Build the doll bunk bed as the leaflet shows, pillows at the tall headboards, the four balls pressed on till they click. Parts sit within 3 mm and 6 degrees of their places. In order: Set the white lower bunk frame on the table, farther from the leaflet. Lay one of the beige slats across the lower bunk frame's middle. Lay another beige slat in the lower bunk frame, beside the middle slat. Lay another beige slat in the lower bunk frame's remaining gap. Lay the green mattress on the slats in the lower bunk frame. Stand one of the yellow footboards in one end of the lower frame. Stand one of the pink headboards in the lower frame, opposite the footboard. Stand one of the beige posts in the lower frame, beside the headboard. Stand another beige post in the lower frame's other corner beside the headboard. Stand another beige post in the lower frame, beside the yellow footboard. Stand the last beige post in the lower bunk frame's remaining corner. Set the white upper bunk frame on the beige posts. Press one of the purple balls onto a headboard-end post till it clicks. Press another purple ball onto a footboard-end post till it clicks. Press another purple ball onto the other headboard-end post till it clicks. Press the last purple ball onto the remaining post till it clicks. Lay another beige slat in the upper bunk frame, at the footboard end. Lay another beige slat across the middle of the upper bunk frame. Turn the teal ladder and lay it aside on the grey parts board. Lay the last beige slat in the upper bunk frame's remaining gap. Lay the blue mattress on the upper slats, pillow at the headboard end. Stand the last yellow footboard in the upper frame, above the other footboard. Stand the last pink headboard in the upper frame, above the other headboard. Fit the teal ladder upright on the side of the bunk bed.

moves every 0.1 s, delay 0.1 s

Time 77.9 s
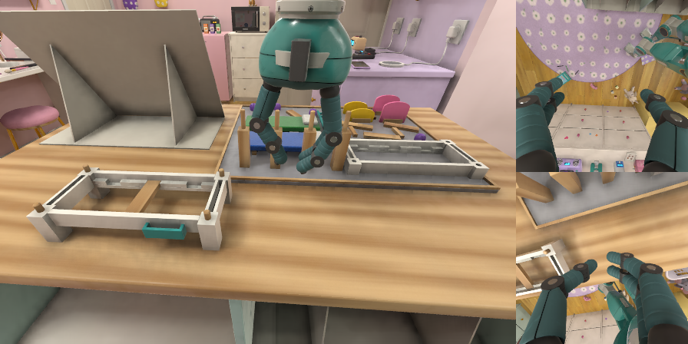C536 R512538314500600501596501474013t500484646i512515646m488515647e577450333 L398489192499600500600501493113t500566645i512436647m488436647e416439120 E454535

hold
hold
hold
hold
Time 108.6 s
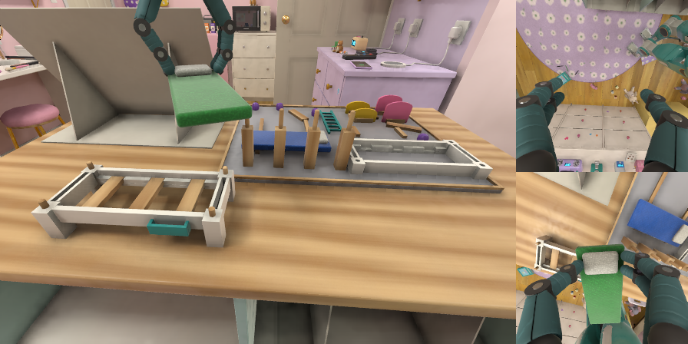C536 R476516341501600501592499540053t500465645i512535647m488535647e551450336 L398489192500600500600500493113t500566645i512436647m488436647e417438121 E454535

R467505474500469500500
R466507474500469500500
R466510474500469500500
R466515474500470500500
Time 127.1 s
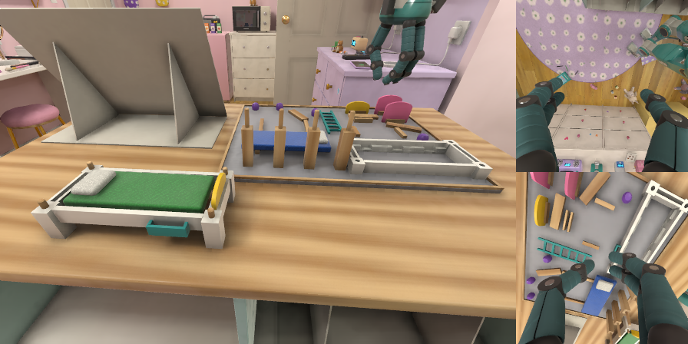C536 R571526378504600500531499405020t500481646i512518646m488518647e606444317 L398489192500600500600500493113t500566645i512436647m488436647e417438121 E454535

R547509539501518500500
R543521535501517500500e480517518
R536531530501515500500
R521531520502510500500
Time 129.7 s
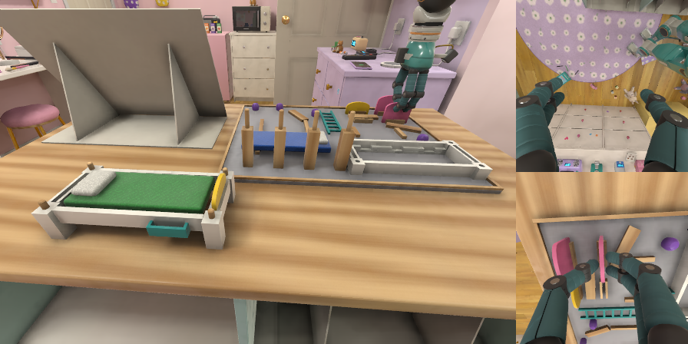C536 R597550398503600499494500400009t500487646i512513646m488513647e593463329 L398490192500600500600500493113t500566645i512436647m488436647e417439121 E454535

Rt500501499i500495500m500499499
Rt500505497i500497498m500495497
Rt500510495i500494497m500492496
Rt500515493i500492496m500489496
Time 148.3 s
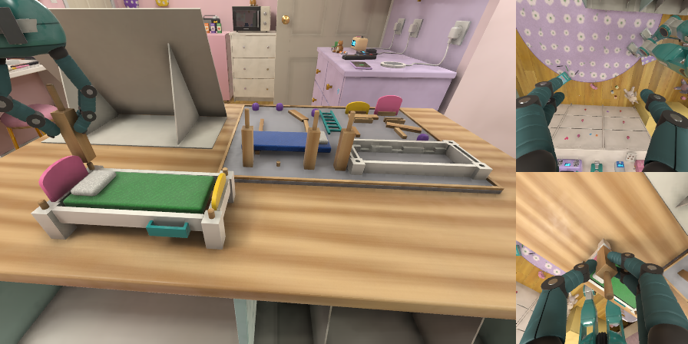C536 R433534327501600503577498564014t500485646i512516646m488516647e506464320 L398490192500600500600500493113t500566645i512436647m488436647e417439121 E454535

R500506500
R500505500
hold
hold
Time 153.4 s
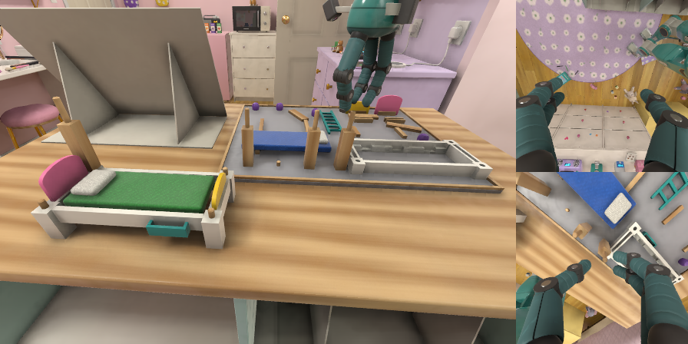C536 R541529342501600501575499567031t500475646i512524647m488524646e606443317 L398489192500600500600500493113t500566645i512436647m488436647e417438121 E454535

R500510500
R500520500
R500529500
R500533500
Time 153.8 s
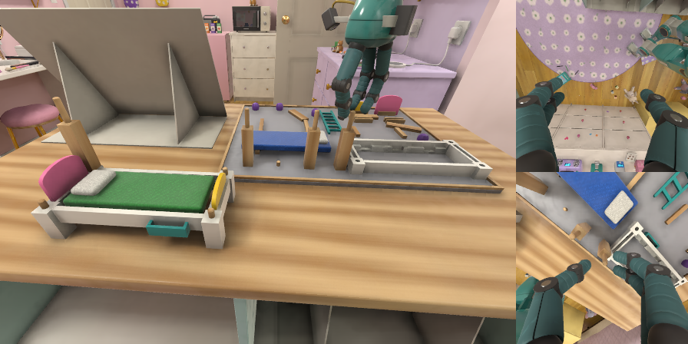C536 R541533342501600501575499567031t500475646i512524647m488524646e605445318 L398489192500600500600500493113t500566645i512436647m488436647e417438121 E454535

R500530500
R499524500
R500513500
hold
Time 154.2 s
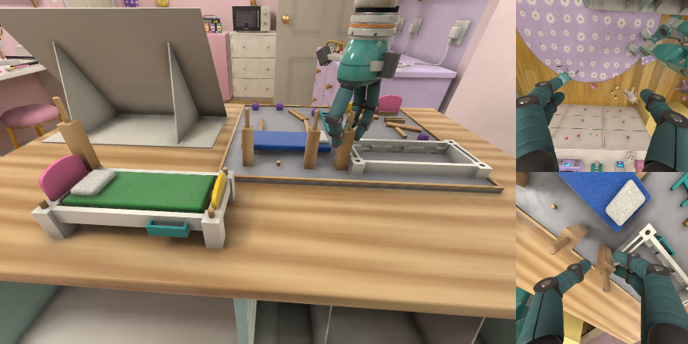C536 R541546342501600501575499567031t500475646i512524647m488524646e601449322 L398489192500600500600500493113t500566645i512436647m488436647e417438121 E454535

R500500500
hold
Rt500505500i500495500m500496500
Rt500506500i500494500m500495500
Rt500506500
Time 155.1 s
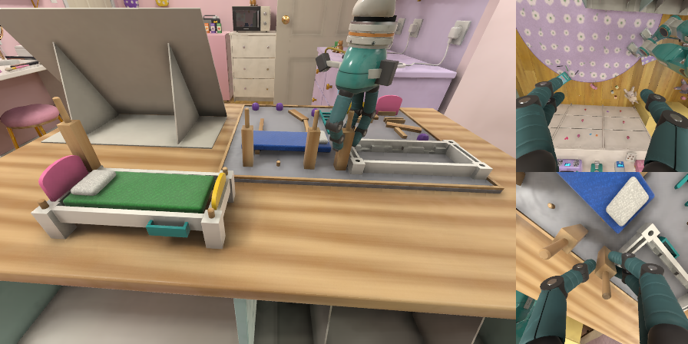C536 R541547342501600501575499567018t500483646i512517647m488518647e601449322 L398489192500600500600500493113t500566645i512436647m488436647e417438121 E454535

Rt500510495i500494497m500494497
Rt500516493i500490495m500490496
Rt500513494
Rt500510496i500492497m500492497
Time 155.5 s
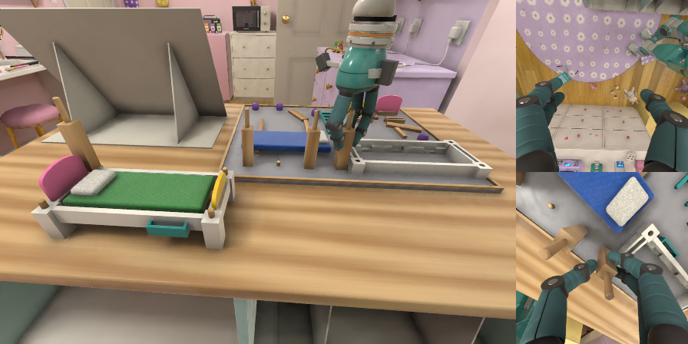C536 R541547342501600501575499567014t500485645i512515647m488517646e601449322 L398489192500600500600500493113t500566645i512436647m488436647e417438121 E454535

Rm500491497
Ri500498500m500490497
hold
hold
R500487500
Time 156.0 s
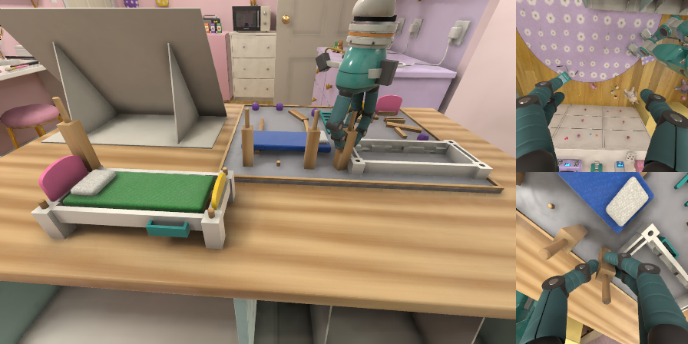C536 R541547342501600501575499567010t500487644i512511645m488518646e601449322 L398489192500600500600500493113t500566645i512436647m488436647e417438121 E454535

R500472500
R500455499m500489496
R499445498
R492443497t500509497i500497499m500488496
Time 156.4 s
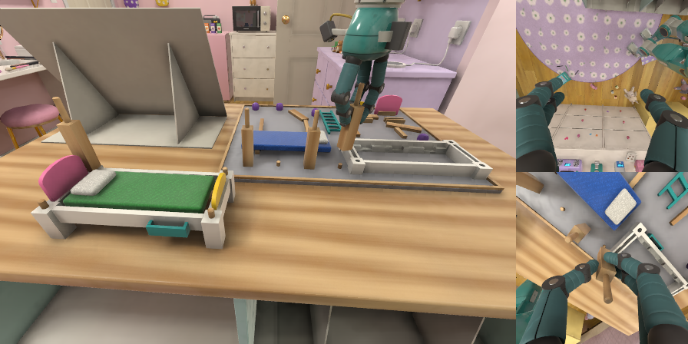C536 R540533342501600501575499567010t500487644i512511645m488518646e604445319 L398489192500600500600500493113t500566645i512436647m488436647e417438121 E454535

R487450495t500510496i500496498m500487495
R490470496t500511496i500495498m500486495
Rt500512495i500494498m500485495
Rt500510496i500496498m500487495
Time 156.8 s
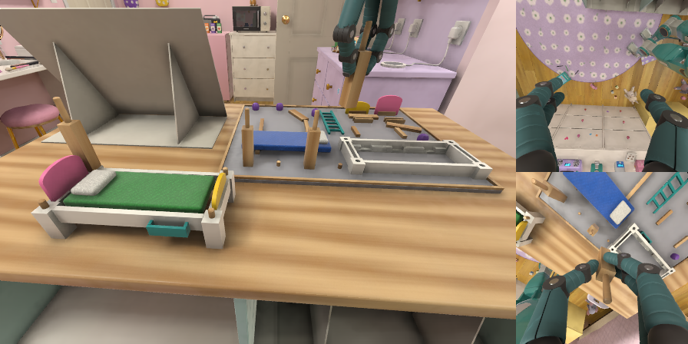C536 R537515341501600501575499566009t500488645i512510645m488518646e606442316 L398489192500600500600500493113t500566645i512436647m488436647e417438121 E454535

Rt500507497i500498499m500488496
R500500500
Ri500499500
R499496502
R497489507
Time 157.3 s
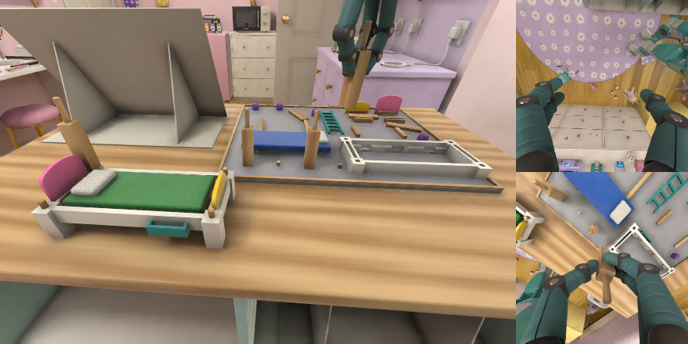C536 R537515341501600501575499566009t500487645i512510645m488518646e605442317 L398489192500600500600500493113t500566645i512436647m488436647e417438121 E454535

R492488521
R486496540e477506518
R480505553499500499500e467508525
R478512557t500508497i500498499m500487495e460512527
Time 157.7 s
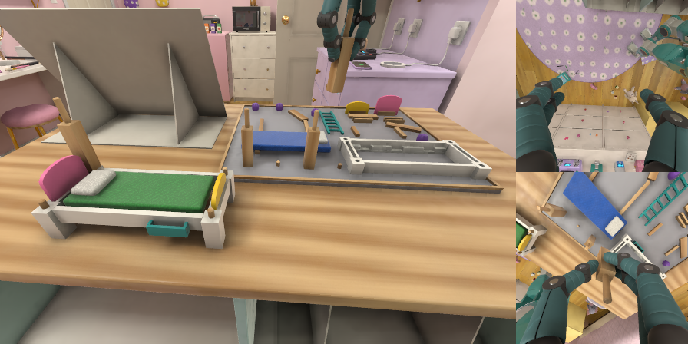C536 R532513353501600500575499566009t500487645i512510645m488518646e601443321 L398489192500600500600500493113t500566645i512436647m488436647e417438121 E454535

R480522554500500499500t500510497i500496499m500486495
R483533549t500511495i500495498m500485494
R486541541501500499500t500512495
R490551530t500513495i500495498m500484494
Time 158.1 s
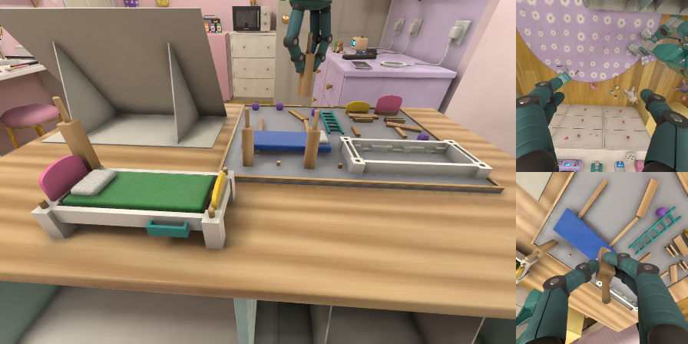C536 R524523375502600499575499566009t500488645i512509645m488517646e584450331 L398489192500600500600500493113t500566645i512436647m488436647e417438121 E454535

R493550518
R497541508
R499526503
R500512501t500510496i500497499m500485495
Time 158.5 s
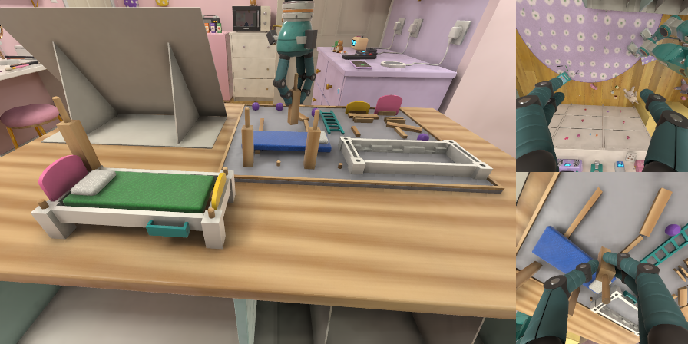C536 R522542382504600499575498566008t500488645i512509645m488517646e574460336 L398489192500600500600500493113t500566645i512436647m488436647e417438121 E454535

Rt500508497i500499500m500487496
Rm500486495
Ri500498499
R501503499
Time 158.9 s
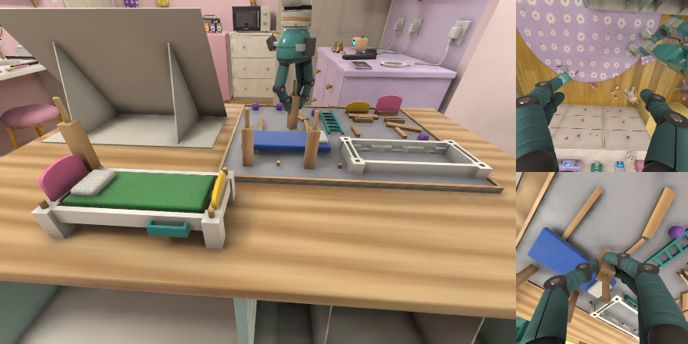C536 R522544382503600499575498567009t500488645i512510645m488518647e573461336 L398489192500600500600500493113t500566645i512436647m488436647e417438121 E454535

R502509499499502501500
R502511499499502502500
R501507500
R500503500
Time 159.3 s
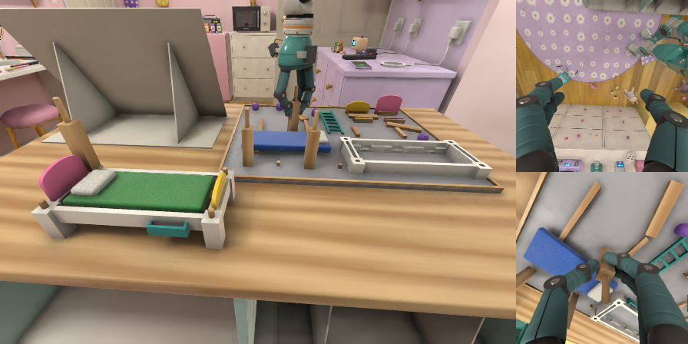C536 R522547382502600498576500565009t500488645i512510645m488518647e574463336 L398489192500600500600500493113t500566645i512436647m488436647e417438121 E454535

R500501500
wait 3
Rt500506498i500499500m500490497
Rt500502499m500496499
Rt500499500i500501500m500501500
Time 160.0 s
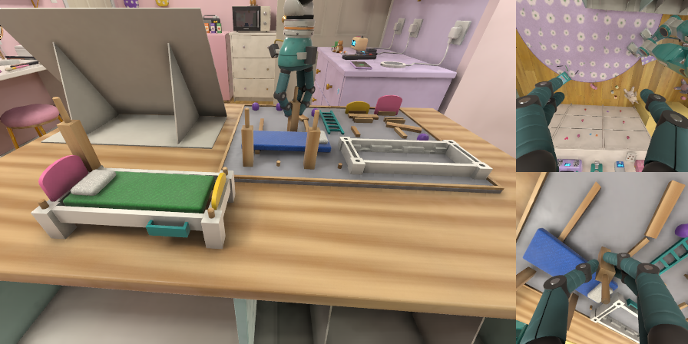C536 R522547382501600499576500565009t500487645i512510645m488518647e574463336 L398489192500600500600500493113t500566645i512436647m488436647e417438121 E454535

R500501500t500498500i500502500m500502500
Rt500497500i500504500m500503500
Rt500496500i500505500m500504500
Rt500489500i500512501m500509500
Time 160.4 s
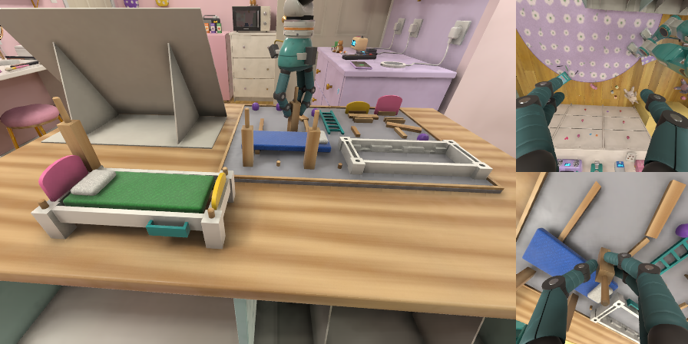C536 R522548382502600499576500565013t500485646i512511645m488520647e574463336 L398489192500600500600500493113t500566645i512436647m488436647e417438121 E454535

Ri500511501m500506500
Rm500502500
Ri500504501
hold
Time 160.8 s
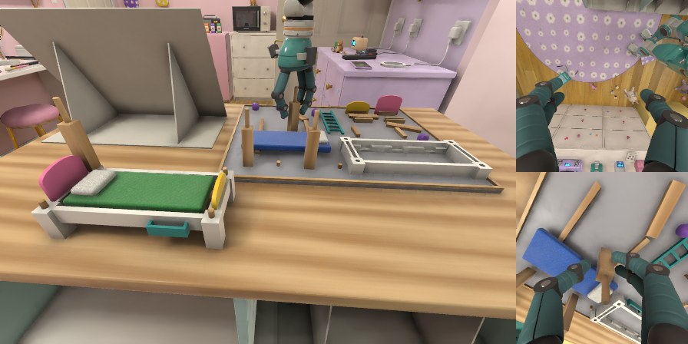C536 R522548382501600499576500565033t500475646i512523646m488527647e574463336 L398489192500600500600500493113t500566645i512436647m488436647e417438121 E454535

hold
R500487500i500501500
R500473500
R500459500500497500500
R501455499500493500500
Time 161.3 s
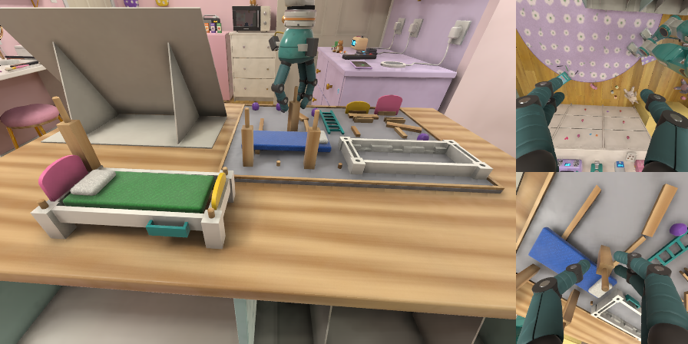C536 R522542382501600499576500565034t500474646i512525647m488526647e575461335 L398489192500600500600500493113t500566645i512436647m488436647e417438121 E454535

R501462498501484500500
R502477497502476500500
R502495498501478500500e504494498
R501507499501486500500
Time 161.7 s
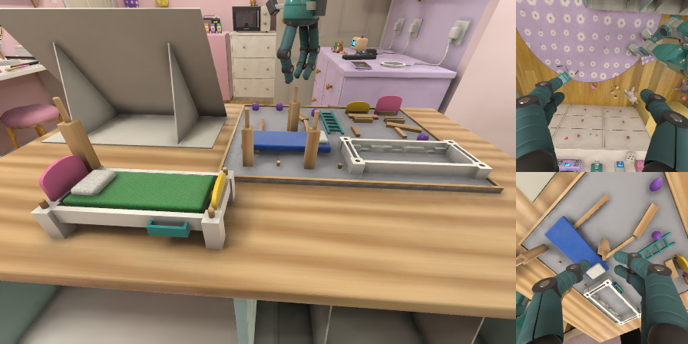C536 R523527381501600501559499580034t500474646i512525647m488526647e579455334 L398489192500600500600500493113t500566645i512436647m488436647e417438121 E454535

R500509500500493500500
hold
hold
hold
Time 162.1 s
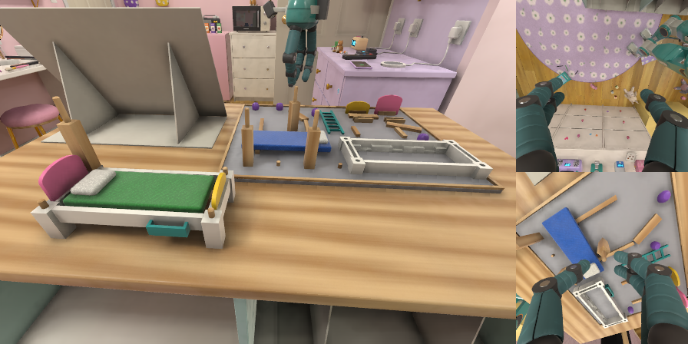C536 R523529381501600501548499588034t500474646i512525647m488526647e579454334 L398489192500600500600500493113t500566645i512436647m488436647e417438121 E454535

R500511500500497500500t500501500i500499500m500498500
R499522500500495500500
R499530500
R500533500
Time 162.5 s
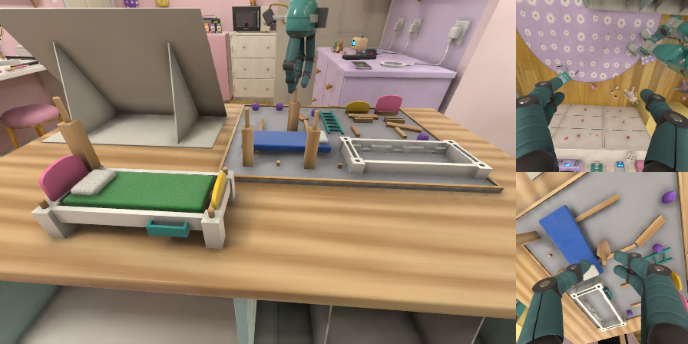C536 R523533381501600501545499589033t500475646i512525647m488524647e578456334 L398489192500600500600500493113t500566645i512436647m488436647e417438121 E454535

R500531500
R500525500
R500514500
R500505500
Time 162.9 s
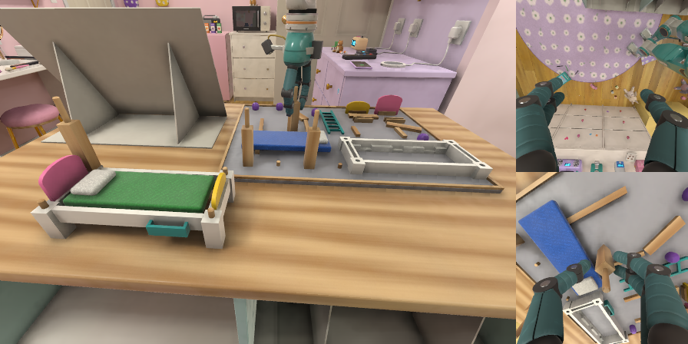C536 R523546381501600501544499590032t500475646i512524647m488524647e576462335 L398489192500600500600500493113t500566645i512436647m488436647e417438121 E454535

hold
hold
Rt500505500i500495500m500495500
Rt500506500m500494500
Rt500506500i500494500m500494500
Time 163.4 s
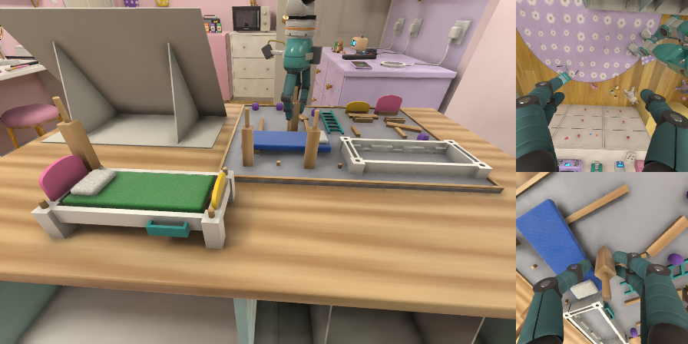C536 R523547381501600501544499590030t500476646i512523647m488523647e576462335 L398489192500600500600500493113t500566645i512436647m488436647e417438121 E454535

Rt500506500i500494500m500494500
Rt500506500i500494500m500494500
Rt500503500i500494500m500497500
Rt500504499i500497499m500496499
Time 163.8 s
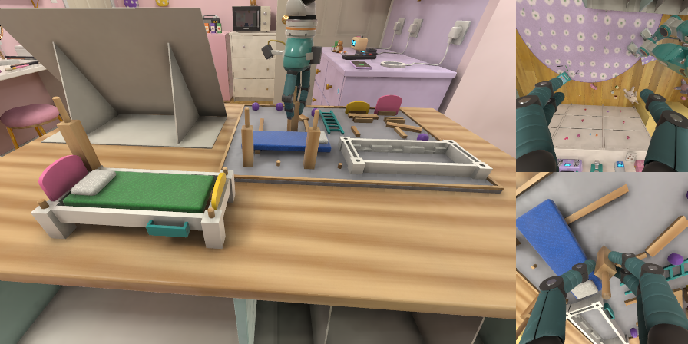C536 R523547381501600501544499590017t500483646i512517647m488517647e576462335 L398489192500600500600500493113t500566645i512436647m488436647e417438121 E454535

Rt500509496i500494497m500492497
Rt500515493i500490495m500488495
Rt500516493i500489496m500487495
Rt500516493i500489496m500486495
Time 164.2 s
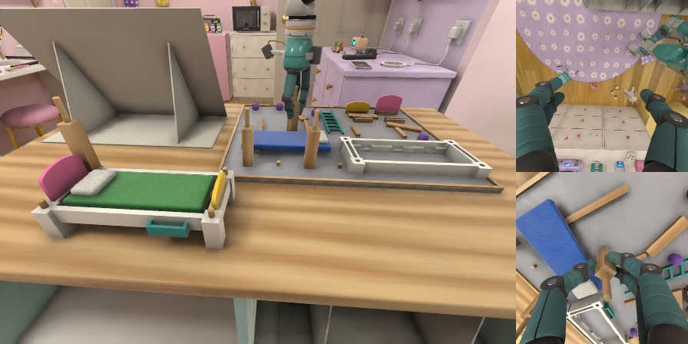C536 R523547381501600501544499590014t500484646i512515646m488516647e576462335 L398489192500600500600500493113t500566645i512436647m488436647e417438121 E454535

R500498500t500512495i500492497m500489496
R500487500t500511496i500493498m500490496
R498472499
R492456493500501500500
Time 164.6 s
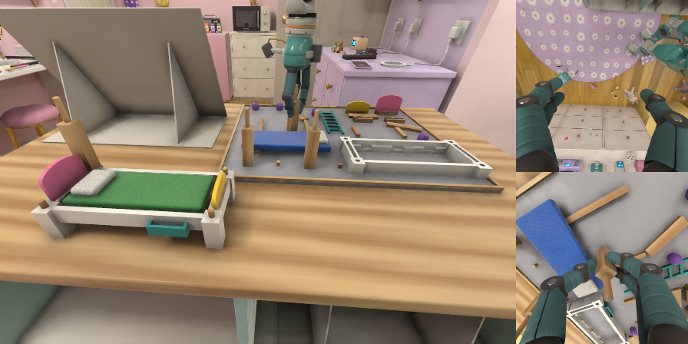C536 R523545381501600501544499590014t500484645i512515646m488516647e576461335 L398489192500600500600500493113t500566645i512436647m488436647e417438121 E454535

R484447486500502500500
R476450478500504500500i500492497m500489496
R473463475499504500500t500513495i500491497m500488496e492483499
R482480484t500515494i500490496m500487495e492490500
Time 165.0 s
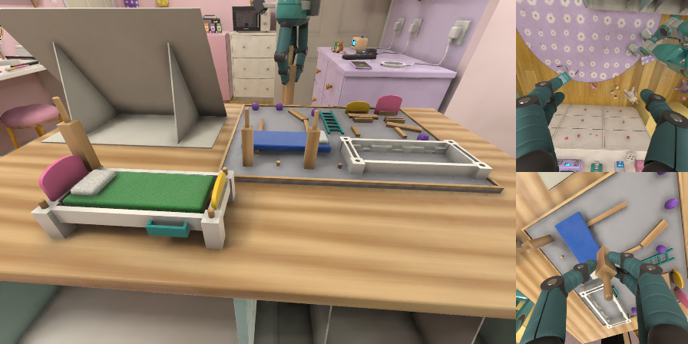C536 R518527377501600501546498589014t500484645i512515647m488516647e577454334 L398489192500600500600500493113t500566645i512436647m488436647e417438121 E454535

R493493495i500489496m500486495
Rt500513495i500491497m500488496
R500500500500500500500t500510496i500493497m500490496
R500499500
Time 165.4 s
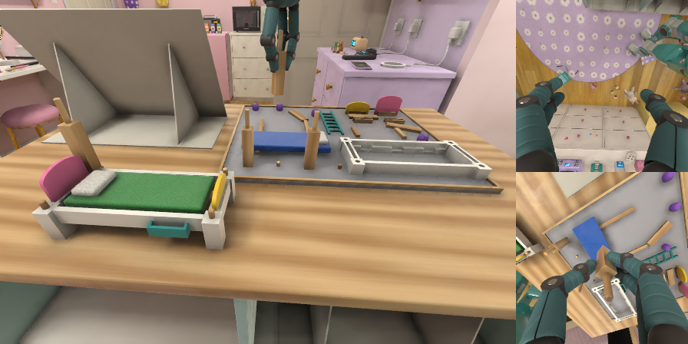C536 R512520371501600501549499587014t500485645i512515646m488516647e575451334 L398490192500600500600500493113t500566645i512436647m488436647e417439121 E454535

R499498499
R495491496500501500500i500493498
R489484491500502500500
R475486479500504500500
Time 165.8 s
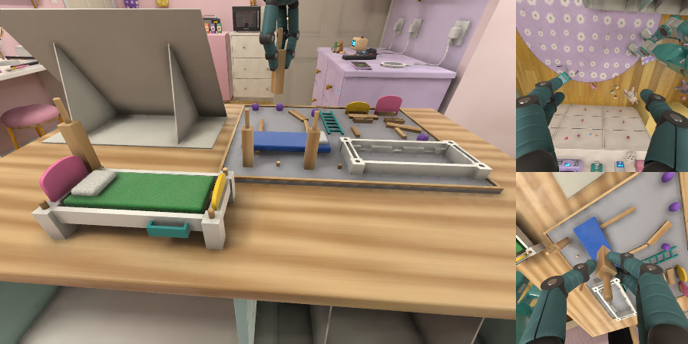C536 R511520371501600501549499587014t500484645i512515646m488516647e575451334 L398490192500600500600500493113t500566645i512436647m488436647e417439121 E454535

R462491468500506499500
R455496461500507499500
R453498460500507500500
R454500461500507500500
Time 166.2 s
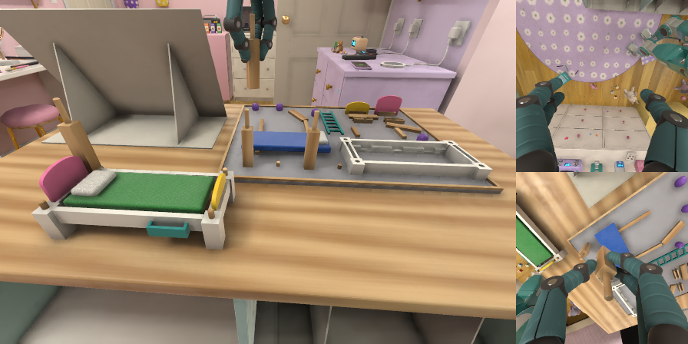C536 R496514358501600501556498583014t500484645i512515647m488516647e566450335 L398490192500600500600500493113t500566645i512436647m488436647e417439121 E454535

R453500460500507500500e458498500
R453500460500507500500
R453499460500507500500
R453500460500508500500
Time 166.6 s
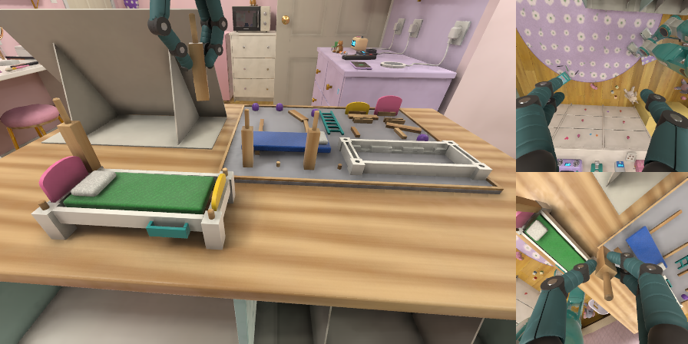C536 R478514343502600502563498577014t500484645i512515647m488516647e549450336 L398490192500600500600500493113t500566645i512436647m488436647e417439121 E454535

R453500461500508500500
R452501461500507500500
R453503461500507500500
R454508460500507500500
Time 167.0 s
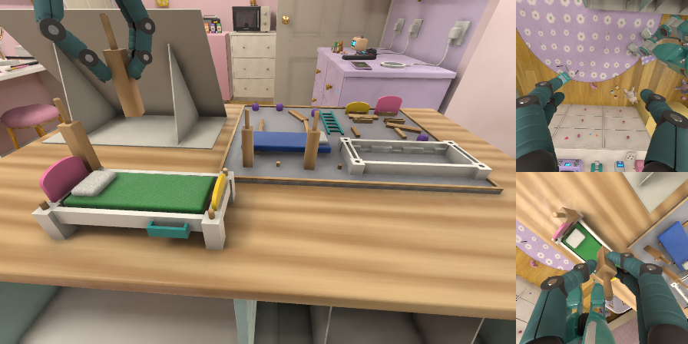C536 R455515324502600501573497569014t500484645i512515647m488516647e528451331 L398490192500600500600500493113t500566645i512436647m488436647e417439121 E454535

R456515462500507500500
R462526468500506500500
R469535475500505500500t500511496i500492497m500489496
R482536486t500513495i500491497m500488496
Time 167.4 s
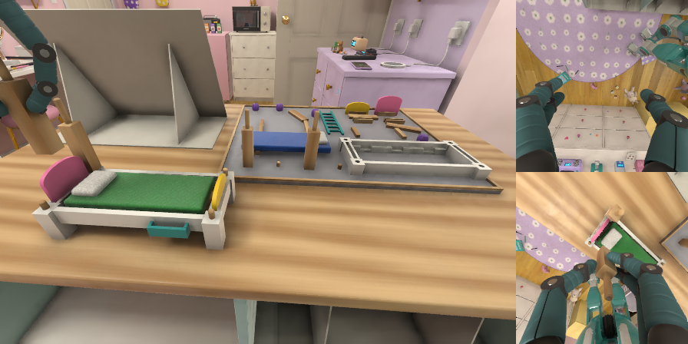C536 R436521308503600501579497561014t500484645i512515647m488516647e508456320 L398490192500600500600500493113t500566645i512436647m488436647e417439121 E454535

R493528494501501501500t500514494i500490496m500487495
R498516499t500513495i500491497
Rt500510496i500493497m500489496
hold
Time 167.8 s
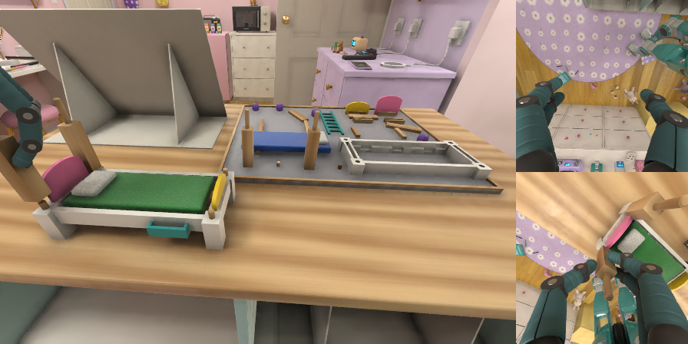C536 R431533304503600502581496559014t500485645i512515646m488516647e502463316 L398490192500600500600500493113t500566645i512436647m488436647e417439121 E454535

hold
R500502500500501501500i500493498
R500504500501501501500
R500506500501500501500
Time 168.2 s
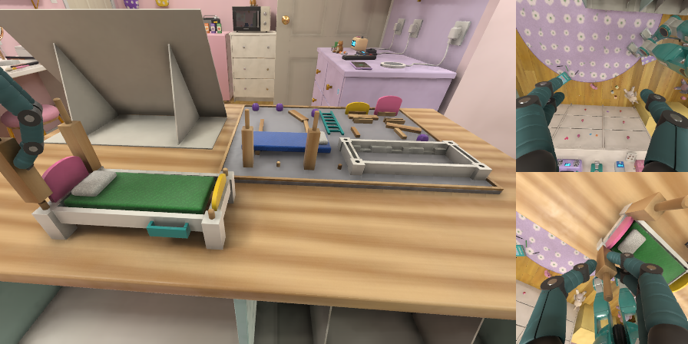C536 R431534304502600502581497558014t500484645i512515646m488516647e502463316 L398490192500600500600500493113t500566645i512436647m488436647e417439121 E454535

R499506499
hold
R500501500
hold
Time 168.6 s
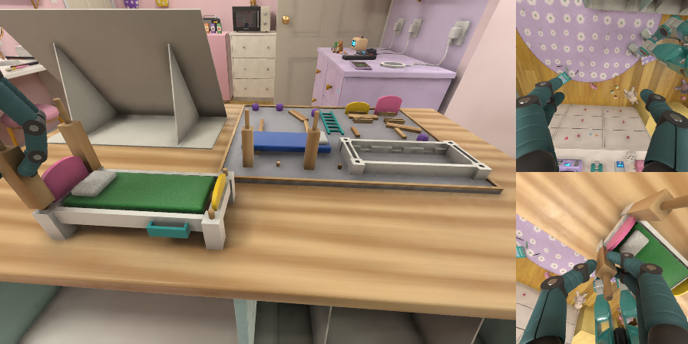C536 R431536304501600503581497558014t500484645i512515647m488516647e502464316 L398490192500600500600500493113t500566645i512436647m488436647e417439121 E454535

hold
R500502500
R500505500500499500500
R500505500
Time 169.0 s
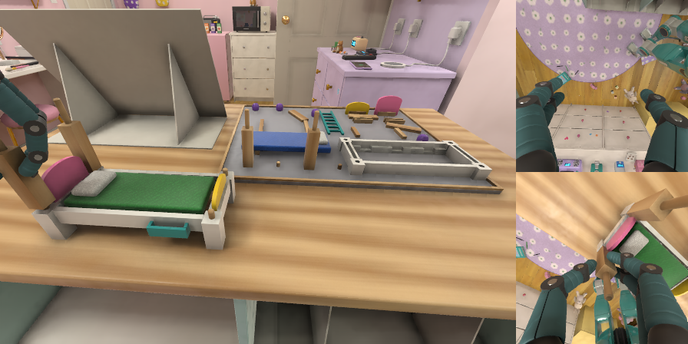C536 R431536304501600503581497558014t500484645i512515647m488516647e502464317 L398490192500600500600500493113t500566645i512436647m488436647e417439121 E454535

R500504500
hold
hold
Rt500509497i500494498m500492497
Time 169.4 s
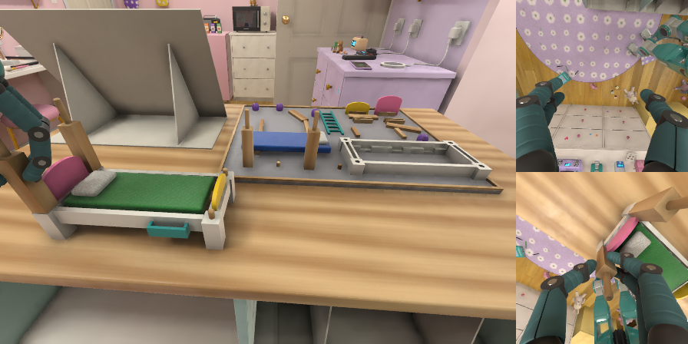C536 R431538304501600503581497559015t500484646i512515647m488516647e502465316 L398490192500600500600500493113t500566645i512436647m488436647e417439121 E454535

Rt500503499i500498499m500497499
Rt500499500i500501500m500501500
R500500500t500498500i500502500m500502500
Rt500497500i500503500m500503500
Rt500496500i500504500m500504500
Rt500494500i500506500m500506500
Rm500504500
hold
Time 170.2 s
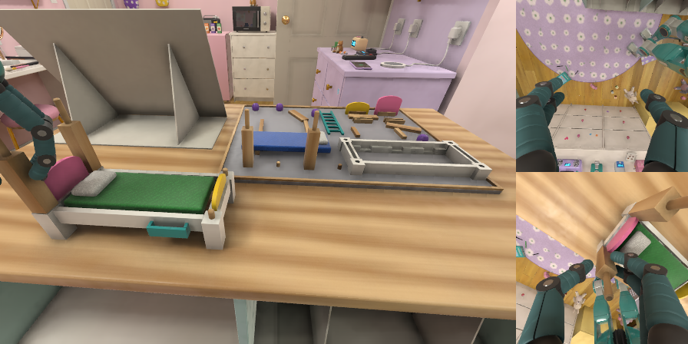C536 R431538304501600503581497559027t500478646i512521647m488522647e502465316 L398490192500600500600500493113t500566645i512436647m488436647e417439121 E454535

hold
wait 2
R500488500t500499500i500501500
R501474500e502482502
R501457500
